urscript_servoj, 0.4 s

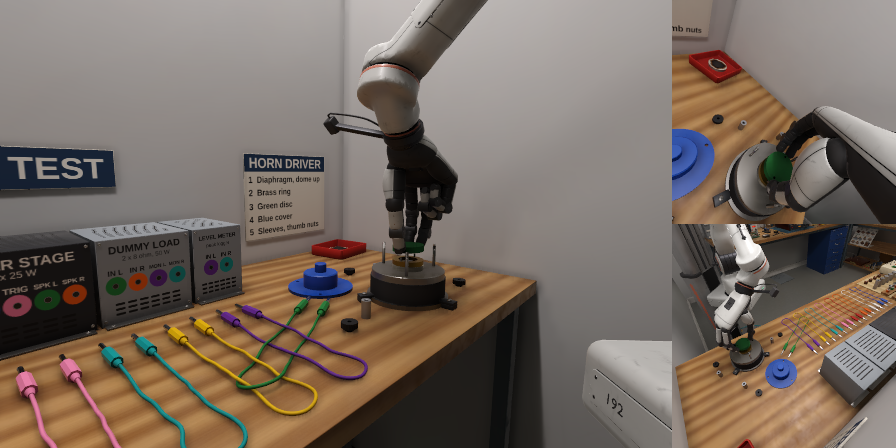R joints 45 8 120 -64 62 90, 315 -432 911, 0 0 -100, -52 -85 0, 51, tips 21 31 177, 34 103 178, 9 103 177, -15 61 80, -31 59 72. Torso joints 465. Base. Camera 422 260 1038, 4 -99 -14, -100 -4 0
servoj([0.7859, 0.1458, 2.1017, -1.1180, 1.0752, 1.5747])
rq_move(159)
set_thumb([0.021, 0.031, 0.177])
set_index([0.034, 0.103, 0.178])
set_middle([0.009, 0.103, 0.177])
set_ring([-0.015, 0.061, 0.080])
set_little([-0.031, 0.059, 0.072])
set_torso([0.465])
set_base([0.000, 0.000, 0.0000])

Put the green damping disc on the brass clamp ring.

servoj([0.7886, 0.1507, 2.1115, -1.1191, 1.0547, 1.5890])
rq_move(186)
set_thumb([0.022, 0.040, 0.175])
set_index([0.033, 0.099, 0.177])
set_middle([0.009, 0.099, 0.176])
set_ring([-0.015, 0.061, 0.079])
set_base([0.000, 0.000, 0.0004])
